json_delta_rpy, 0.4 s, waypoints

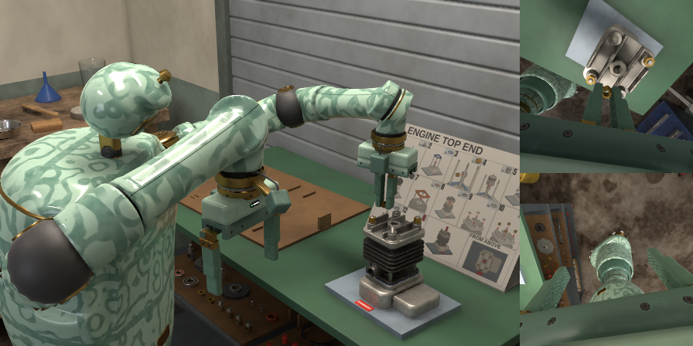R 400 -231 345, 0 0 -100, -44 -90 0, 110. L 560 254 244, -1 0 -100, 93 -38 -1, 12. Base. Camera 647 -1036 833, -24 89 -38, 97 25 -3

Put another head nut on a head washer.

{"right": {"position": {"x": -0.6, "y": 0.2, "z": 0.3}, "rotation": {"roll": 0.1, "pitch": 0.0, "yaw": 0.0}}, "left": {"position": {"x": 20.2, "y": -32.4, "z": -6.5}, "rotation": {"roll": -0.5, "pitch": -0.3, "yaw": -3.2}, "grip": 0.06}, "base": {"forward": -0.1, "left": 0.0, "turn_left": 0.0}}
